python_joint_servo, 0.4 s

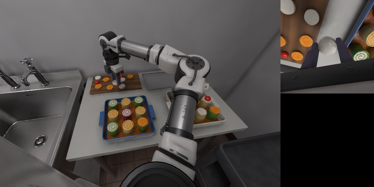R joints 7 107 -87 90 -73 92 -71, 658 346 108, 0 0 -100, -43 -90 0, 40. Torso joints 595. Base. Head 22 45. Camera 246 30 509, 66 26 -71, 37 -93 0
arm.servo_j([0.126, 1.870, -1.520, 1.573, -1.271, 1.614, -1.233])
arm.gripper.move(0.040)
torso.move(0.595)
base.move(0.000, 0.000, 0.000)
head.move(0.384, 0.786)

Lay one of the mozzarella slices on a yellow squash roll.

arm.servo_j([0.338, 1.900, -1.427, 1.942, -1.206, 1.579, -1.090])
arm.gripper.move(0.038)
